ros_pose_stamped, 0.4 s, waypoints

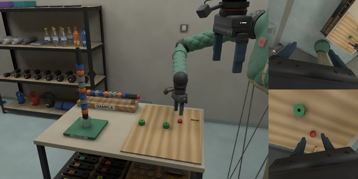R 515 -183 867, 0 0 -100, 24 -97 0, 52. L 574 445 1343, 0 0 -100, 0 -100 0, 110. Base. Camera 861 1014 1503, -6 -93 -37, -100 7 -2
right_pose: {position: {x: 0.5154, y: -0.1832, z: 0.8667}, orientation: {x: 0.993, y: 0.122, z: 0.002, w: 0.000}}
right_gripper: {position: 0.0520}
left_pose: {position: {x: 0.5735, y: 0.4449, z: 1.3431}, orientation: {x: 1.000, y: 0.000, z: -0.001, w: 0.001}}
left_gripper: {position: 0.1100}
base: {forward: 0.0000, left: 0.0000, turn_left: 0.000}

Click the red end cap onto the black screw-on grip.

right_pose: {position: {x: 0.5011, y: -0.1827, z: 0.8433}, orientation: {x: 0.991, y: 0.135, z: 0.002, w: 0.001}}
left_pose: {position: {x: 0.5735, y: 0.4446, z: 1.3434}, orientation: {x: 1.000, y: 0.000, z: 0.000, w: 0.001}}
